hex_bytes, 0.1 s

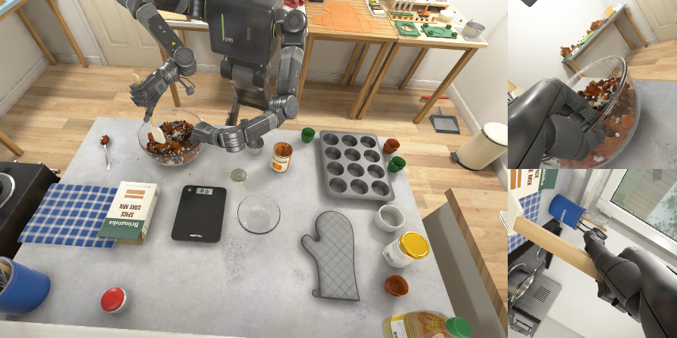R -379 550 643, -97 24 -5, 7 8 -99, 0, tips 65 97 77, 23 43 57, 5 44 53, -13 42 47, -29 39 44. L -174 762 673, -34 91 24, 74 42 -52, 0, tips 17 -40 124, 20 -54 126, 4 -50 126, -13 -47 122, -27 -51 108. Base. Camera 865, 3 82 57, 100 -4 0

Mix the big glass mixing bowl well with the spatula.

88B86B8537DB7D5854FFF800800800800800800800800800800800800800800800800800800800800800FFF800800800800800800800800800800800800800800800800800800
